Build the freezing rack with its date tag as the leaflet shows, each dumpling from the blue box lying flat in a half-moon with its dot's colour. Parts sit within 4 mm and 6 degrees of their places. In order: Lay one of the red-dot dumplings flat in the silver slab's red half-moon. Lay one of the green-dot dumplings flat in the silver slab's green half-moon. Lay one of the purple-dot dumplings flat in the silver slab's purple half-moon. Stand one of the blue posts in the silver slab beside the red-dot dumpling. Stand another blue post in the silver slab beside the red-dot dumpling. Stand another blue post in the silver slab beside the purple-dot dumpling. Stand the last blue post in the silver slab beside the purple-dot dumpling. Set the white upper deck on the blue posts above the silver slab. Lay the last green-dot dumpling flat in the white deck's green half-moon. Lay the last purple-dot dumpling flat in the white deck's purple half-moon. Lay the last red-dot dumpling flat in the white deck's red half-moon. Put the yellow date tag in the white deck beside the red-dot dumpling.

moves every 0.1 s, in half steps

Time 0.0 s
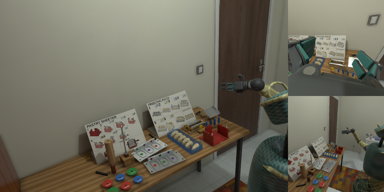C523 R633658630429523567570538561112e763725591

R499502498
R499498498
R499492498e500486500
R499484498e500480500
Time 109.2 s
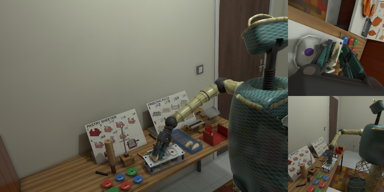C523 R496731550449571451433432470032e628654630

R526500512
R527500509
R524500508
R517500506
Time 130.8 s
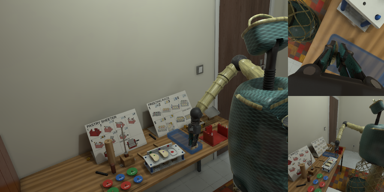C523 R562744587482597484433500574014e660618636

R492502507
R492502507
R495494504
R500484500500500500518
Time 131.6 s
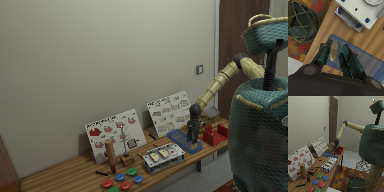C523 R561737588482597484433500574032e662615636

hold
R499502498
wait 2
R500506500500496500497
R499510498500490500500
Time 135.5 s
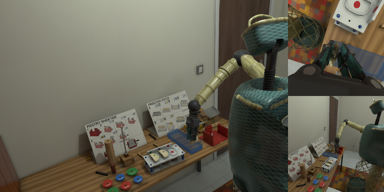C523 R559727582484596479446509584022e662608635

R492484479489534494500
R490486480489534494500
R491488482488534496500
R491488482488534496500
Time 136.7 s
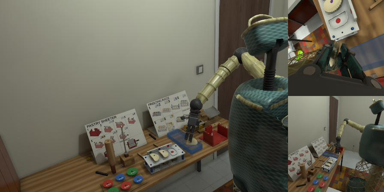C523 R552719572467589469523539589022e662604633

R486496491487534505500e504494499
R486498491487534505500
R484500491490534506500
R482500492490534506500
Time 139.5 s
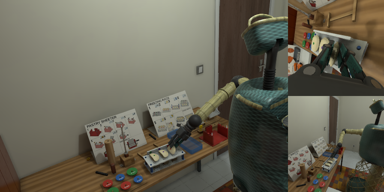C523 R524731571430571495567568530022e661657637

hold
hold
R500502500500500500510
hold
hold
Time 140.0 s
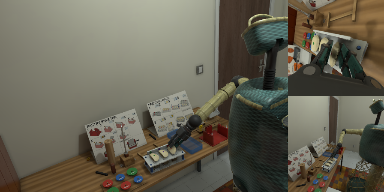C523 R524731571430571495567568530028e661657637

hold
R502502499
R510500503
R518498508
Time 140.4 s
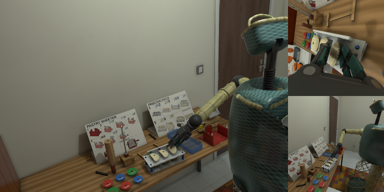C523 R526730571430571496567568529032e662657637

R523498510
R528500511
R525502510
R520502507
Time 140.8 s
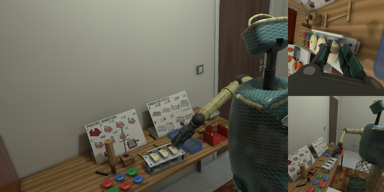C523 R531730574430571495567568529032e668655638

R512502504
R503502501
R490502495
R480500493
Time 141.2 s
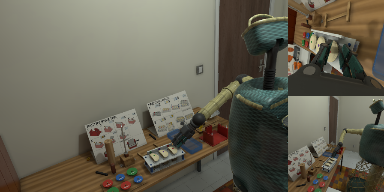C523 R531730574430571495567568530032e669655638

R479500491
R482502492
R490502495
hold
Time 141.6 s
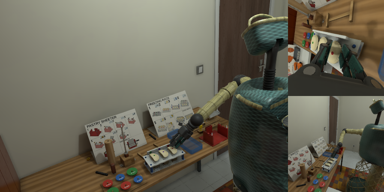C523 R528730572430571495567568529032e665656637

hold
hold
R507478502
R516456509
R529446525505500496500
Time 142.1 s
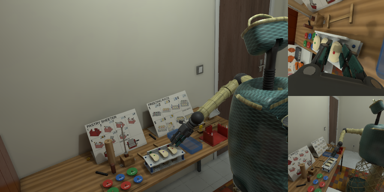C523 R529725573430571496567568530032e667651638

R542452542509498490512
R553470565513498484500
R563492581518498480500
R564500589518496480500
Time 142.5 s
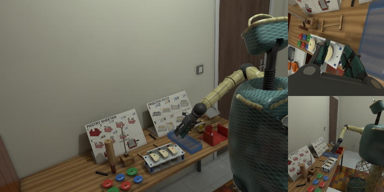C523 R539718584436577501572560535044e676633639

R563502592518496480500
R563504592518498480500
R565506591518498480500
R566508593516498481500
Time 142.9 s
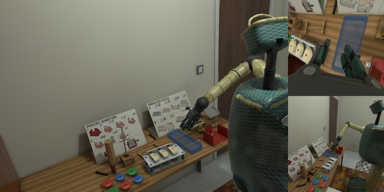C523 R554718606448584512578542545044e687620637

R566512593517498483500
R567516590519498482500
R569520585518498480500
R570526582518498480500
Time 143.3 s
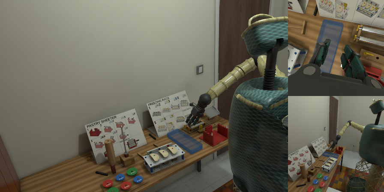C523 R569721626458588522582526551044e696613634

R571532580519498482500
R573542573521498481500
R572544565521498481500
R559538548518500485500
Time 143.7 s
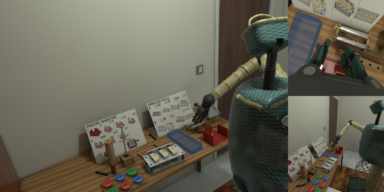C523 R584729642469589534583508555044e702612633

R543530533513500489500
R522518517
R507506506503500497500
hold
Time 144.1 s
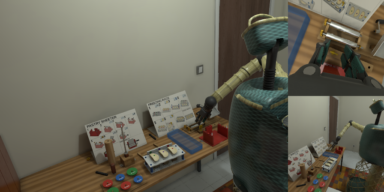C523 R590733647473588539583500556044e703613633

hold
R499508498500508500500
R498514501500514500500
R498520501500516500500
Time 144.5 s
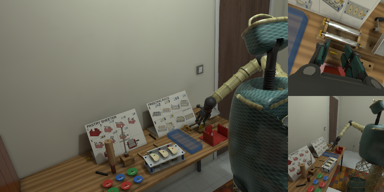C523 R590733646475588540585500552044e701615634

R499524498500516500500
R499530498500510500500
R499536498500504500500
R500534500
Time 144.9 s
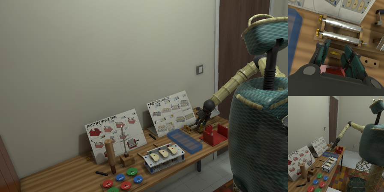C523 R590740647479588542590500544044e698619635

R500526500
hold
R499504498
hold
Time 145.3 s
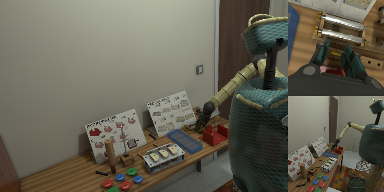C523 R590743647479588542590500544044e697621635

R499502498500500500460
R500502500499500498460
R500502500499500498460
R499500498500500500468
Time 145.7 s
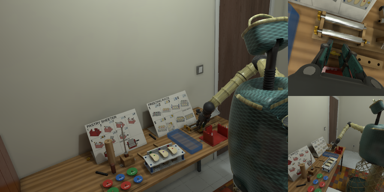C523 R590743647480589542590500544029e697621636

hold
R500502500
R500496500
R500486500
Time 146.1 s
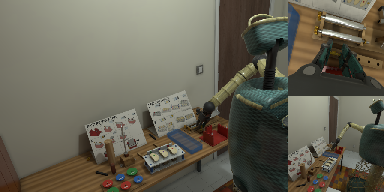C523 R590742647479588542590500544029e697621635

R498478501
R497472499
R499470498
R500468500
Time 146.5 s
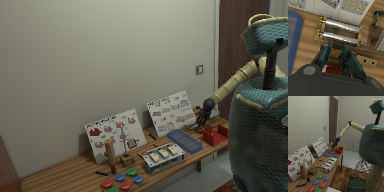C523 R590736647479588542590500544029e699617635

R500476500
hold
hold
hold
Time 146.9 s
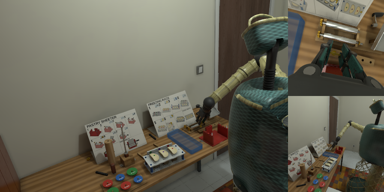C523 R590733647480588542590500544029e700615634

R500500500
hold
hold
R500500500
hold
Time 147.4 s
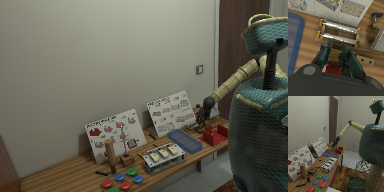C523 R590733647479588542590500544029e700614634

hold
hold
R480488488
R462470474500502500500
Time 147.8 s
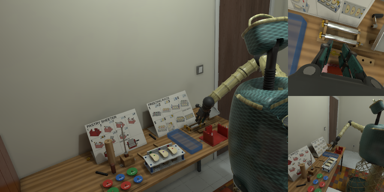C523 R588731645479588542590500544029e699614634

R447456462500504500500
R436452452500504500500
R434452444e434472502
R434456440499502498500e432474501
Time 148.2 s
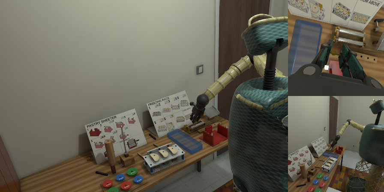C523 R576721636480588542591500542029e686608634

R434466433
R435474426500502500500
R438484421
R439492419
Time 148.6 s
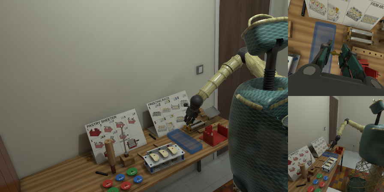C523 R560715617482589543592500540029e669604634

R442500417
R444504416
R444510416
R446514416
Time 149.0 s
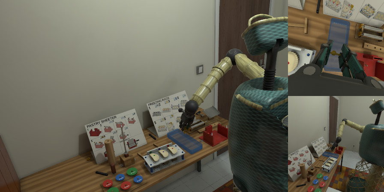C523 R550715601482589543592500540029e648604632

R450520414
R450522414
R453524415
R457524420
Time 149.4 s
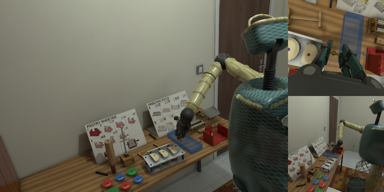C523 R538720580482589542592500540029e627609627

R465518436
R474514454
R487508477
hold
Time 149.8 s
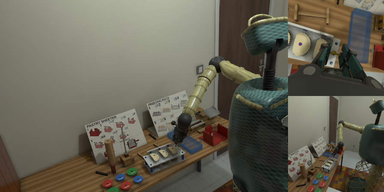C523 R533722572482589542592500540029e616612623

hold
R502502499
hold
hold
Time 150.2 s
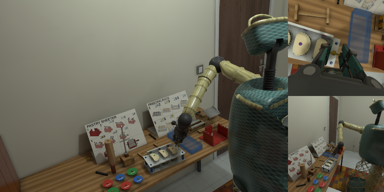C523 R533722572481589542591500540029e616612623

hold
R500504500
hold
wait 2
R500512500
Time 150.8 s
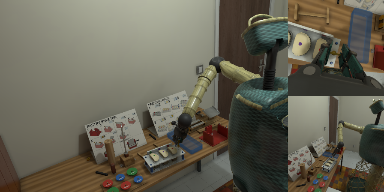C523 R533723572481589542591500540029e616612623

R502522499
R502522499
R499516498
R499512498
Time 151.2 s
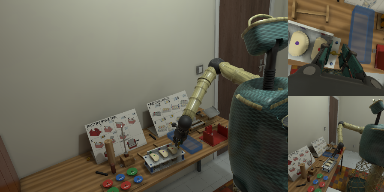C523 R534726572482589542592500540029e615615623

R500510500
hold
hold
hold
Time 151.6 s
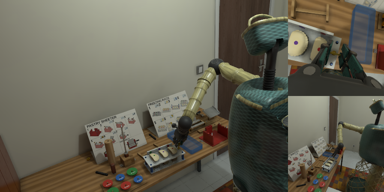C523 R534728572482589542591500540029e615616623

R499510498
R499516498
R500514500
hold
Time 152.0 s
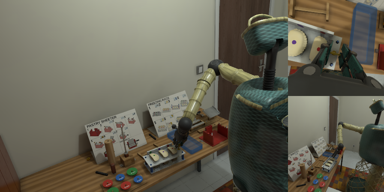C523 R534730572482589542591500540029e614617623

R500502500
hold
R500502500500500500515
hold
hold
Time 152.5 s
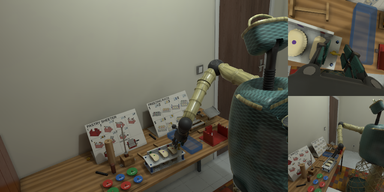C523 R534730572481589542591500540044e614617623

hold
R499498498
R499478498
R502454499500500500536
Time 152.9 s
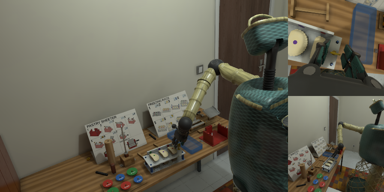C523 R534728572481589542591500540044e615616623

R507432495
R513420489
R521414481
R532416477e533444496
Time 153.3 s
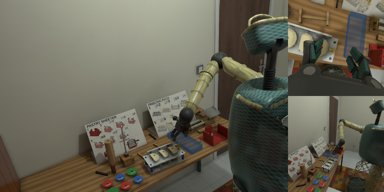C523 R536710570481589542591500541080e620604622

R542420480e540446498
R547428484e545448500
R539444489
R526462494
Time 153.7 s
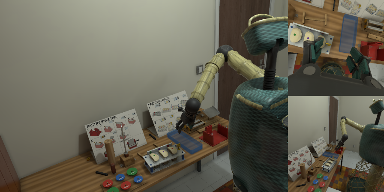C523 R545696566481589542591500541080e629593622

R512482498
hold
R500502500
hold
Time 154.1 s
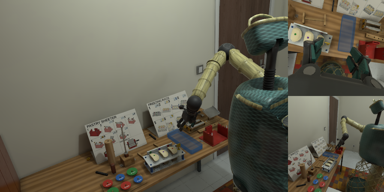C523 R547692566481589542591500541080e631591622

hold
hold
hold
hold
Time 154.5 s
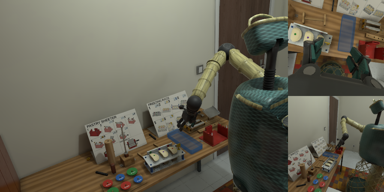C523 R547692566481589542591500540080e631591622

hold
hold
hold
hold
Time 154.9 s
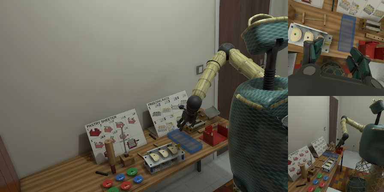C523 R547692566481589542591500540080e631591622

done
